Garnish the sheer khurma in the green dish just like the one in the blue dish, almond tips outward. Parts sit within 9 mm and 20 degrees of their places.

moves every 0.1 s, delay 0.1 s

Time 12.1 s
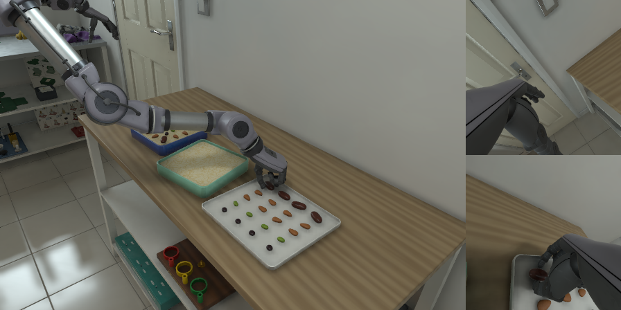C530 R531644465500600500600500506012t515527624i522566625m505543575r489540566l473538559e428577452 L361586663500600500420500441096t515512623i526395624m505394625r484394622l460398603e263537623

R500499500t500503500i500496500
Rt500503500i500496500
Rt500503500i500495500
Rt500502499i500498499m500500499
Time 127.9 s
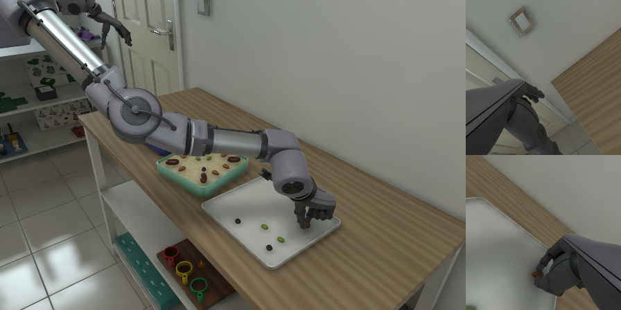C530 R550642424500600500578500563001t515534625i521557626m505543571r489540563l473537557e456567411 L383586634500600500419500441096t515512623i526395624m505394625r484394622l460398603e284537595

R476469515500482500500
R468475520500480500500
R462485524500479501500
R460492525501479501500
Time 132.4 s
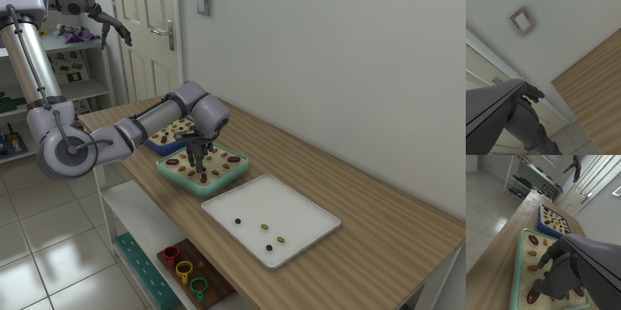C530 R479629467500600499467501594009t515530624i522563626m505543574r489540566l473538560e426579397 L383586634500600500419500441096t515512623i526395624m505394625r484394622l460398603e284537595

R522498478501519500500
R523499477500520500500
R523499477500519500500
R523499477500520499500
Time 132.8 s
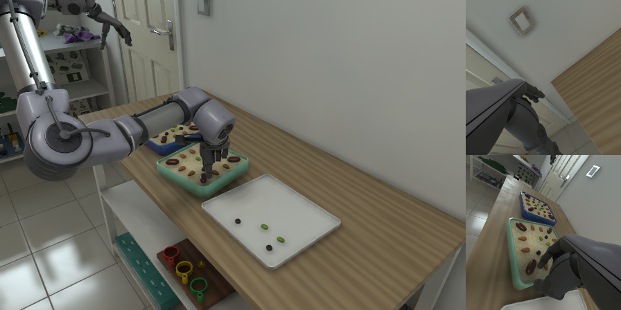C530 R488628458500600500495500600009t515529624i522563626m505543574r489540566l473538560e430568384 L383586634500600500419500441096t515512623i526395624m505394625r484394622l460398603e284537595

R523500477500519499500
R522501478500519500500
R523501477500520500500
R523500477500520499500
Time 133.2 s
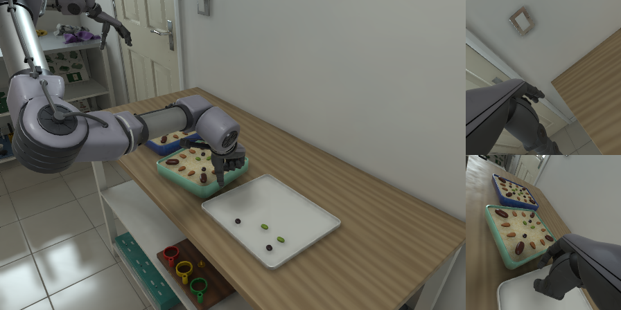C530 R498628449499600500523500597009t515529624i522563626m505543574r489540566l473538560e433558377 L383586634500600500419500441096t515512623i526395624m505394625r484394622l460398603e284537595

R522500478500519499500
R523500478500520500500
R523501477500520500500
R523502478500520500500
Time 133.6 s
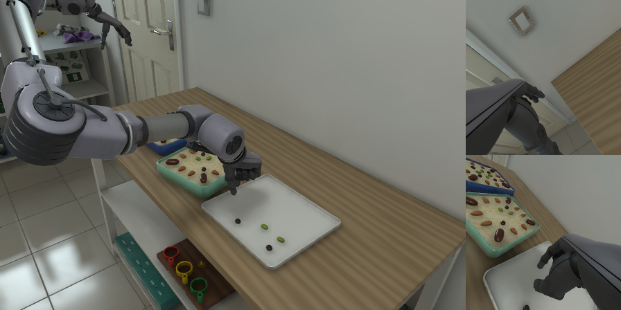C530 R507628439500600500550500587009t515529624i522563626m505543574r489540566l473538560e434553374 L383586634500600500419500441096t515512623i526395624m505394625r484394622l460398603e284537595

R523503477499520499500
R522505478499519499500
R521507479500519500500
R521512480500520500500
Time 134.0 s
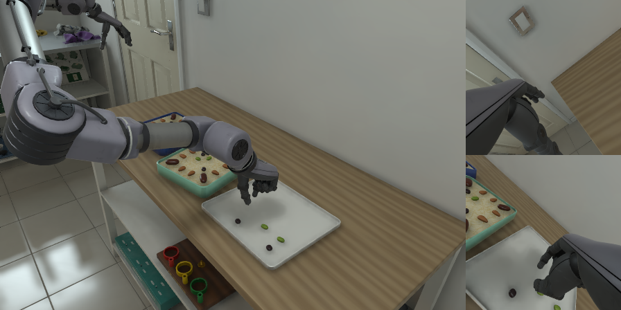C530 R517629430500600500572500570009t515529624i522563626m505543574r489540566l473538560e434553374 L383586634500600500419500441096t515512623i526395624m505394625r484394622l460398603e284537595

R519514482500519499500
R512511488500512499500
hold
R501501499499501500500
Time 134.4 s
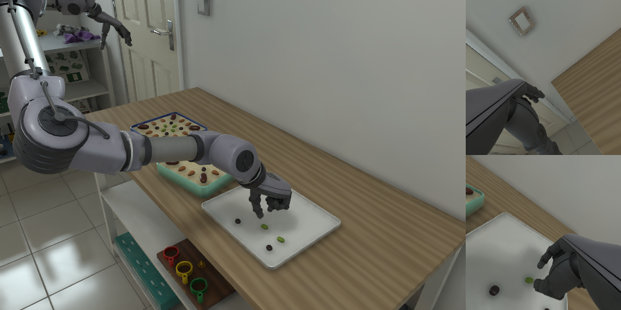C530 R524634422500600501586500550009t515529624i522563626m505543574r489540566l473538560e432560378 L383586634500600500419500441096t515512623i526395624m505394625r484394622l460398603e284537595

hold
hold
hold
hold
hold
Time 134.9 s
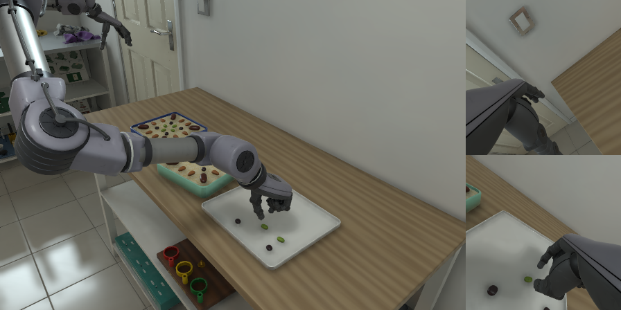C530 R524634422500600500587500549009t515529624i522563626m505543574r489540566l473538560e432561379 L383586634500600500419500441096t515512623i526395624m505394625r484394622l460398603e284537595

R501499500
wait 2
R500500499
hold
R499507500
R498522502
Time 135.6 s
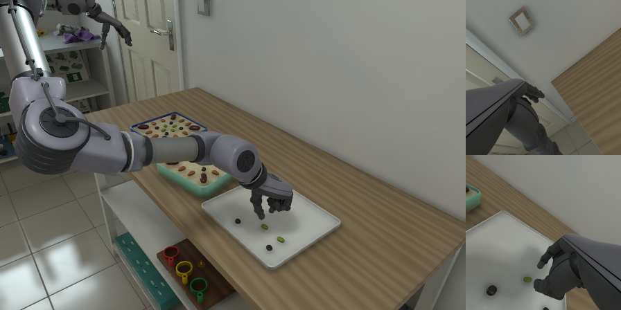C530 R525634422500600500587500549009t515529624i522563626m505543574r489540566l473538560e433560379 L383586634500600500419500441096t515512623i526395624m505394625r484394622l460398603e284537595

R498530503
R498524503
R500512500t501503500i500497500
R501505499t500505500i499495500
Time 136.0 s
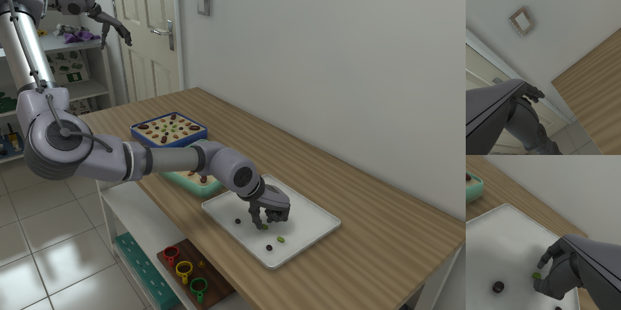C530 R524643423499600500587500549009t515529624i522563626m505543574r489540566l473538560e431568385 L383586635500600500419500441096t515512623i526395624m505394625r484394622l460398603e284537595

R500502500t500505500i499495500
Rt500504500i500494500
Rt500504500i499494500
Rt500504500i499494500
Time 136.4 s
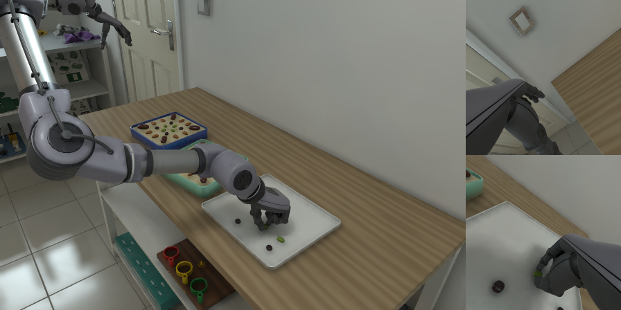C530 R524644423500600500587500549001t515535624i521558626m505543574r489540566l473538560e430569386 L383586634500600500419500441096t515512623i526395624m505394625r484394622l460398603e284537595

Rt500501500i499496499
Rt501502499i500496498m500500498r500500499l500500499
R499502499r500500498l500500498
R499498499m500500497
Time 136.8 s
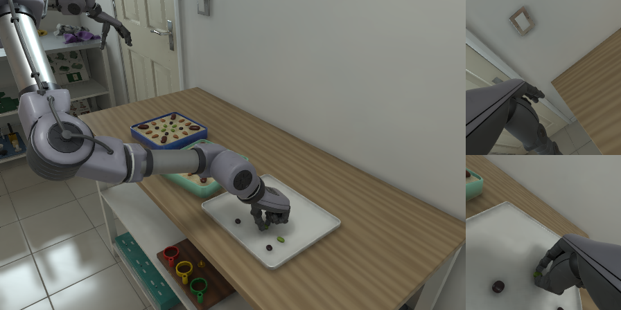C530 R524644423500600500587500549000t515535625i521555626m505543574r489540566l473538559e430569386 L383586634500600500419500441096t515512623i526395624m505394625r484394622l460398603e284537595

R499491500i500498499r500501498l500500498
R498481504
R493469513
R485467524
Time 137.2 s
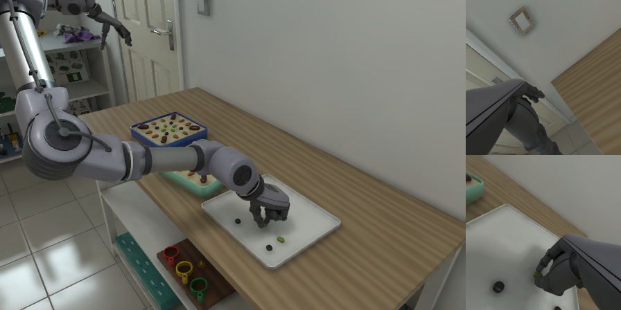C530 R524640423500600500587500549000t515535624i521556626m505543571r489541563l473538557e430567383 L383586634500600500419500441096t515512623i526395624m505394625r484394622l460398603e284537595

R478471536
R473482544
R471491548
R469496549
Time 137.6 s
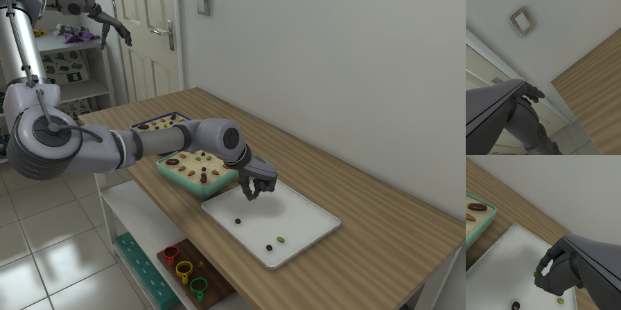C530 R516629436500600500587500549000t515535624i521556626m505543571r489541563l473538557e427565380 L383586634500600500419500441096t515512623i526395624m505394625r484394622l460398603e284537595

R469498551
R469500550500500500500
R470501550
R469502550
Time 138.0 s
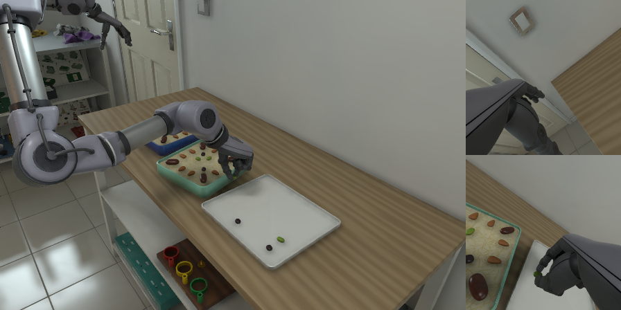C530 R503628457500600500587500549000t515535624i521556626m505543571r489541563l473538557e416582397 L383586634500600500419500441096t515512623i526395624m505394625r484394622l460398603e284537595

R470503550
R473505545
R477508538
R483508528
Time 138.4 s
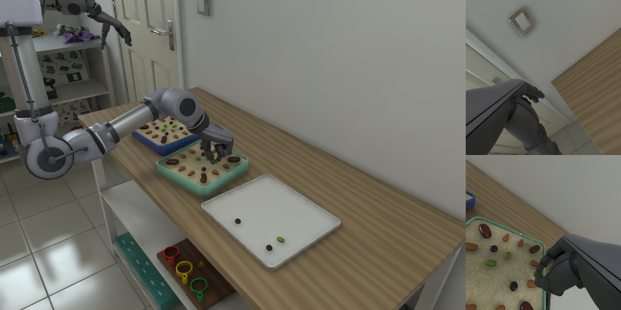C530 R491629477500600500587500549000t515535624i521556626m505543571r489541563l473538557e401594425 L383586634500600500419500441096t515512623i526395624m505394625r484394622l460398603e284537595

R491505513
hold
hold
R500500500
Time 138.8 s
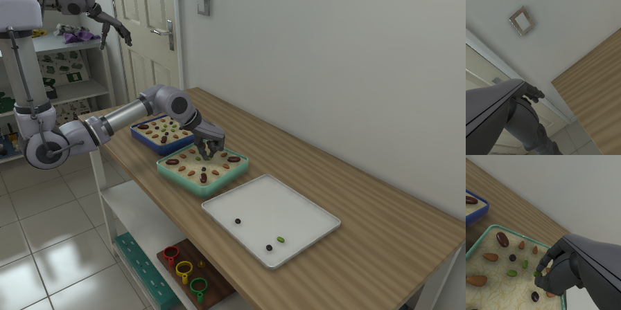C530 R486631484500600500587500549000t515535624i521556626m505543571r489541563l473538557e395595435 L383586634500600500419500441096t515512623i526395624m505394625r484394622l460398603e284537595

R500503500
R500509499
R500513499
R500512500
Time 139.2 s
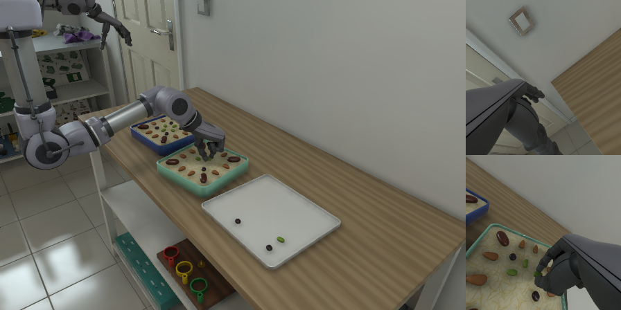C530 R486633484500600500587500549000t515535624i521556626m505543571r489541563l473538557e395595435 L383586634500600500419500441096t515512623i526395624m505394625r484394622l460398603e284537595

R500509500t500502500i500499500
R500505500t500501500i500499500
Rt500499500i500501500
R500501500
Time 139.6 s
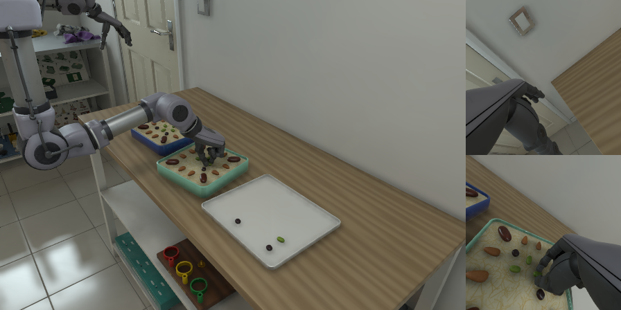C530 R486637484500600500587500549000t515535625i521556626m505543571r489541563l473538557e394595435 L383586634500600500419500441096t515512623i526395624m505394625r484394622l460398603e284537595

Rt500498500i500501500
Ri500502500
Rt500496500i500505500
Rt500496500
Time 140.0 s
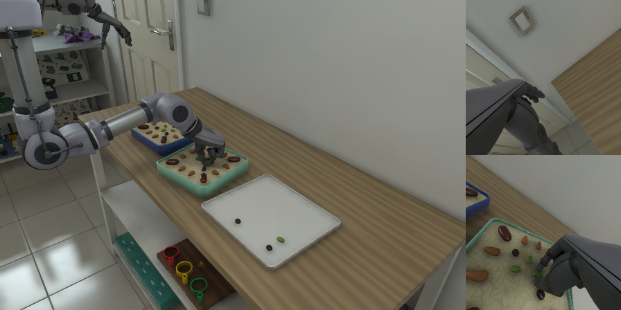C530 R486637484500600500587500549002t515533625i521557626m505543571r489541563l473538557e394595435 L383586634500600500419500441096t515512623i526395624m505394625r484394622l460398603e284537595

Rt500496500i500505500
hold
Rt500498500
R500497500t501498500
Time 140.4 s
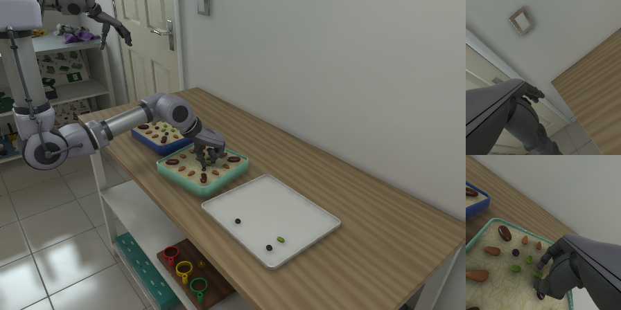C530 R486637484500600500587500549008t515530624i522562626m505543571r489541563l473538557e394595435 L383586634500600500419500441096t515512623i526395624m505394625r484394622l460398603e284537595

R500490500t501501500m500500503r500499503l500500503
R505483493t500501500
R513480480500501500500
R522483465
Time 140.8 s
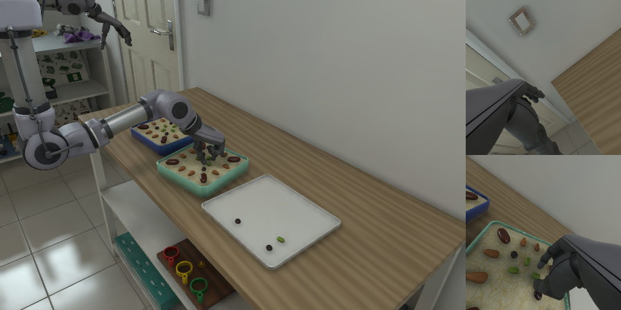C530 R487633483500600500587500549009t515530624i522563626m505543573r489540565l473537559e395595434 L383586635500600500419500441096t515512623i526395624m505394625r484394622l460398603e284537595

R528489457
R531495453
R532498451
R531499452
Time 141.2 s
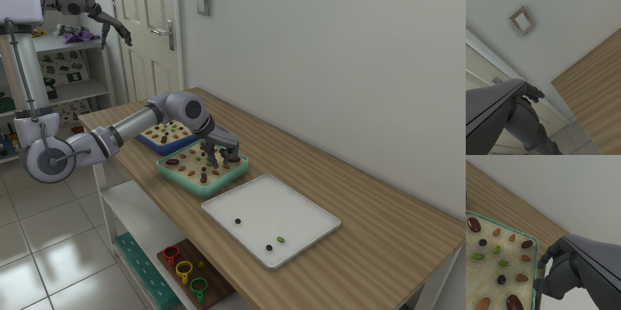C530 R498628467500600500587500549009t515530624i522563626m505543574r489540566l473538560e409590410 L383586634500600500419500441096t515512623i526395624m505394625r484394622l460398603e284537595

R531500452
R532500451
R531500452
R531500451500501500500
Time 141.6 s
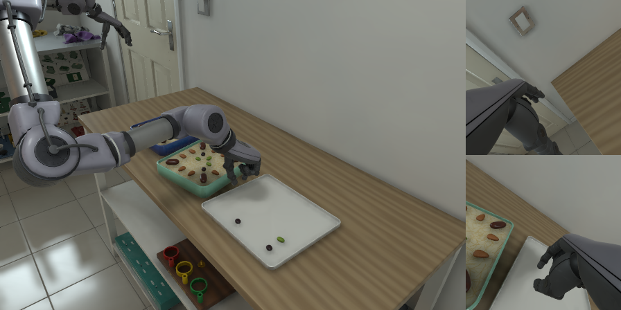C530 R510628447500600500587500549009t515530624i522563626m505543574r489540566l473538560e423574387 L383586634500600500419500441096t515512623i526395624m505394625r484394622l460398603e284537595

R532500451
R531502451
R531505452
R528510456500501499500
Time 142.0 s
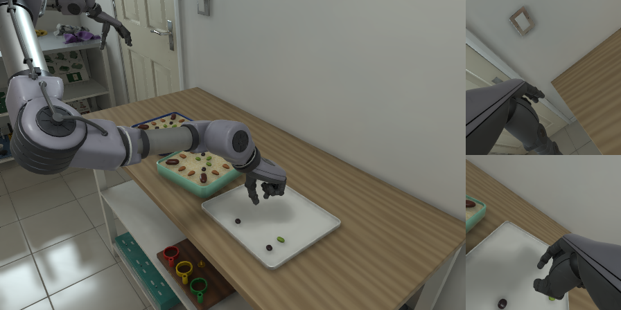C530 R523628426499600500588501548009t515530624i522563626m505543574r489540566l473538560e433558377 L383586634500600500419500441096t515512623i526395624m505394625r484394622l460398603e284537595

R523514465
R515515477
R507509489
hold
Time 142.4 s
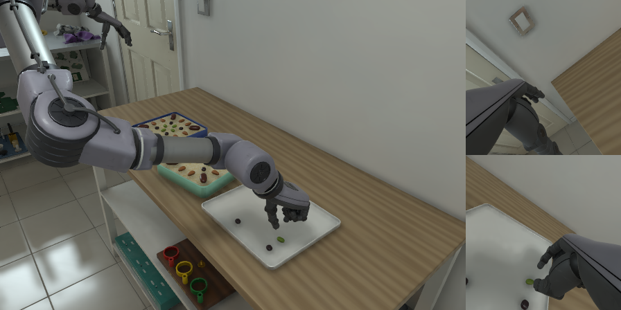C530 R533633411500600501588500547009t515530624i522563626m505543574r489540566l473538560e437558379 L383586634500600500419500441096t515512623i526395624m505394625r484394622l460398603e284537595

hold
hold
R499516501
R499529502
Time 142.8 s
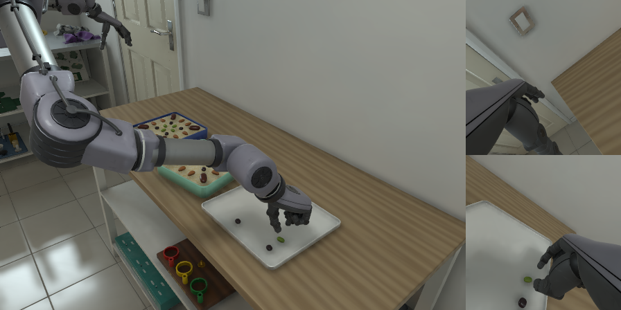C530 R533634411500600500588500547009t515530624i522563626m505543574r489540566l473538560e438558380 L383586634500600500419500441096t515512623i526395624m505394625r484394622l460398603e284537595

R498528503
R500516501t500502500i500498500
R501507499t500505500i499495500
R500503500t500505500
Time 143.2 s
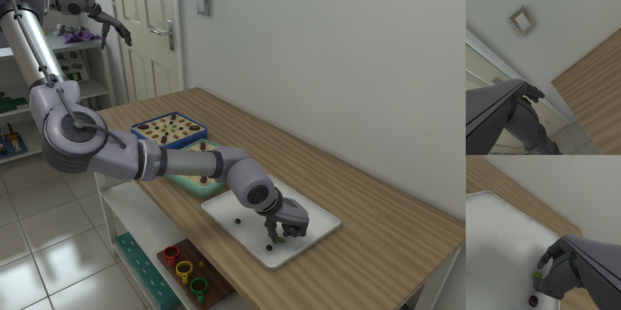C530 R533644411500600500588500547008t515530624i522563626m505543574r489540566l473538560e437566387 L383586634500600500419500441096t515512623i526395624m505394625r484394622l460398603e284537595

Rt500505500i499494500
Rt500505500i499494500
Rt500505500i499494500
Rt501502499i500497499
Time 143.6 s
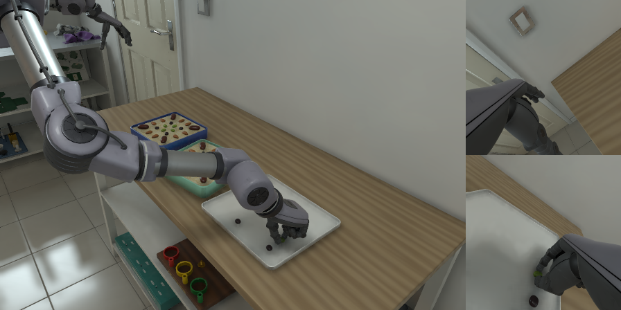C530 R533644411500600500588500547000t515535625i521557626m505543574r489540566l473538560e437566387 L383586634500600500419500441096t515512623i526395624m505394625r484394622l460398603e284537595

R499502499t501503499i500496498m500500499r500500499l500500499
Rm500500498r500500498l500500498
R499501500i500497499
R499494500m500500498r500500498l500500498
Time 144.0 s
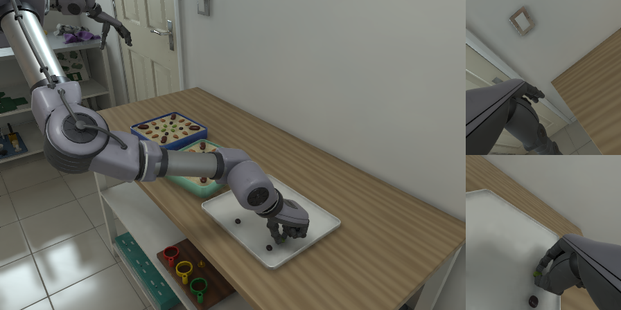C530 R533644411500600500588500547000t515536625i521556626m505543573r489540565l473538559e437566387 L383586634500600500419500441096t515512623i526395624m505394625r484394622l460398603e284537595

R498486501500498500500
R495475506500492500500
R490469514500485500500
R484471522500481500500
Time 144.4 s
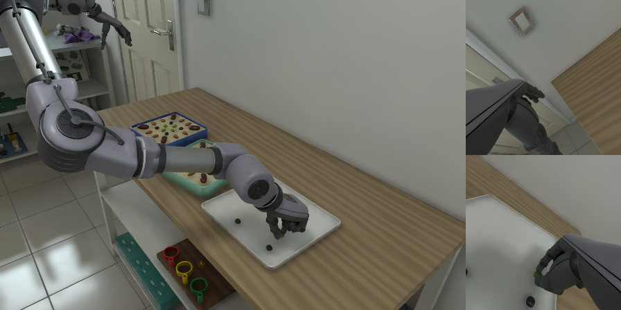C530 R532639412500600500586500551000t515536625i521556626m505543571r489540563l473538557e437562383 L383586634500600500419500441096t515512623i526395624m505394625r484394622l460398603e284537595

R478477529500479501500
R475486532500479501500
R474491534501479500500
R474496535501479500500
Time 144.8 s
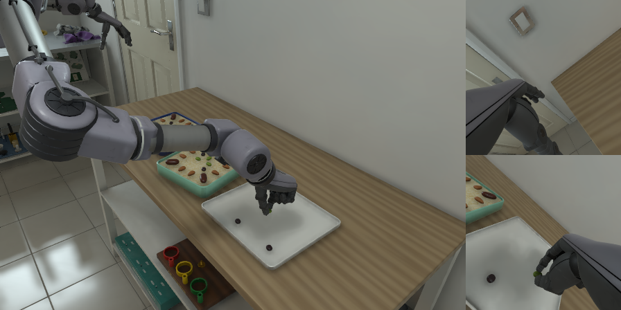C530 R524629423500600499568500573000t515536625i521556626m505543571r489540563l473538557e438552376 L383586634500600500419500441096t515512623i526395624m505394625r484394622l460398603e284537595

R474498535500479501500
R473499536500479501500
R473500535501480501500
R474500534501480500500
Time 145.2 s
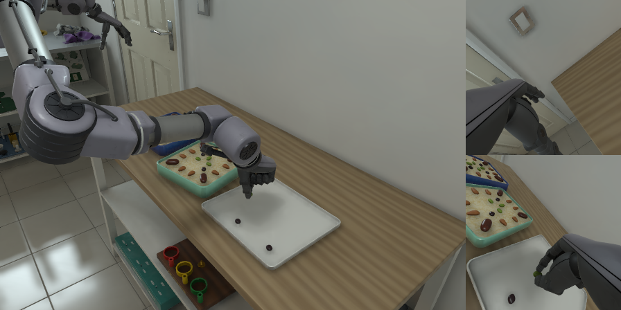C530 R513628437500600499544500590000t515536625i521556626m505543571r489540563l473538557e437555377 L383586634500600500419500441096t515512623i526395624m505394625r484394622l460398603e284537595

R474500535500479500500
R474499534500479501500
R474500534500480501500
R475500534500480500500
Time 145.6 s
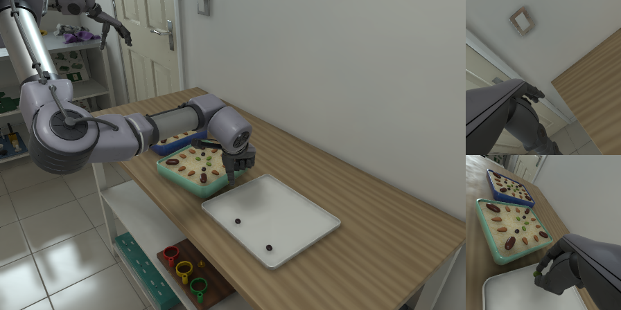C530 R502628452500600500516500599000t515536625i521556626m505543571r489540563l473538557e435564384 L383586634500600500419500441096t515512623i526395624m505394625r484394622l460398603e284537595

R475500534500480500500
R474500535500480501500
R474501534500480501500
R474502534500480500500
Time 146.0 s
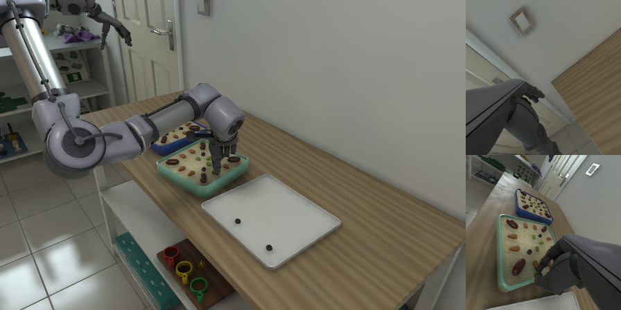C530 R492628466500600500487500599000t515536625i521556626m505543571r489540563l473538557e431576396 L383586634500600500419500441096t515512623i526395624m505394625r484394622l460398603e284537595

R475503534500480500500
R476506532500481501500
R479508527500483501500
R487506517500489500500
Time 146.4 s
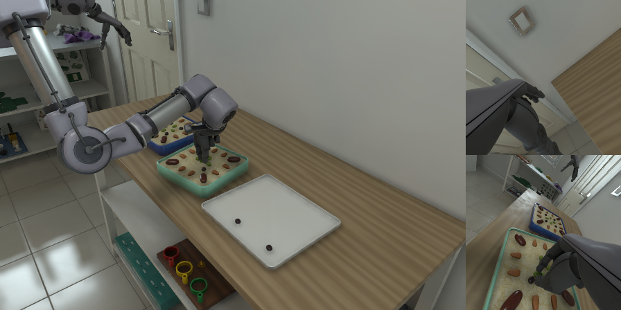C530 R481630480500600500459500591000t515536625i521556626m505543571r489540563l473538557e427587415 L383586634500600500419500441096t515512623i526395624m505394625r484394622l460398603e284537595

R495503507
hold
hold
R500506500
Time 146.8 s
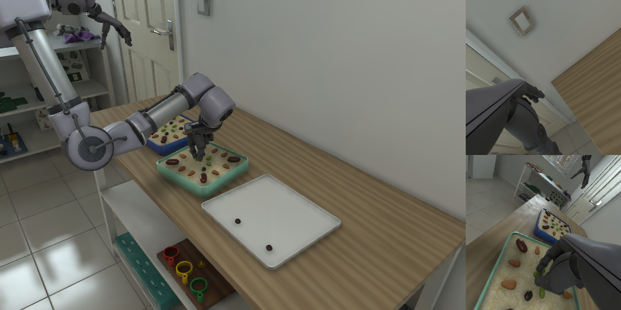C530 R478631484500600500451500587000t515536625i521556626m505543571r489540563l473538557e425589423 L383586634500600500419500441096t515512623i526395624m505394625r484394622l460398603e284537595

R500512500
R500514500
R500511500t500502499i500497499
R501506500t500501500i500499500
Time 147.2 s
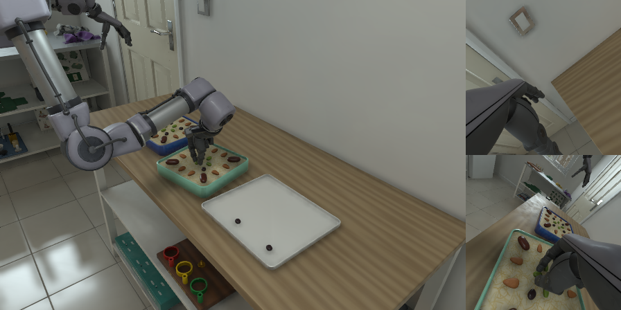C530 R478635484500600500451500587000t515536625i521556626m505543571r489540563l473538557e424590424 L383586634500600500419500441096t515512623i526395624m505394625r484394622l460398603e284537595

R500503500t500499500i500501500
hold
Rt500499500i500501500
Rt500499500i500502500
